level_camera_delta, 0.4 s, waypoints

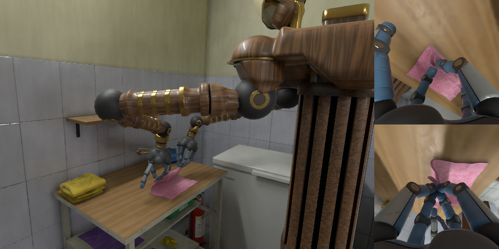R -28 487 1320, -33 93 -18, 29 -9 -95, 3, tips 0 -13 179, 14 2 179, 1 9 181, -8 -1 183. L -152 491 1128, -13 98 16, -85 -20 49, 3, tips 0 11 178, 115 0 177, 0 -11 177, -116 0 177. Base. Camera 592, 0 17 98, 100 -3 0

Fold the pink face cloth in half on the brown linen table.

R524514486503499504497t500509495i486498492m499483490r518501490 L524514486504500504497t500493496i501500500m500509495r500500500 B500500500
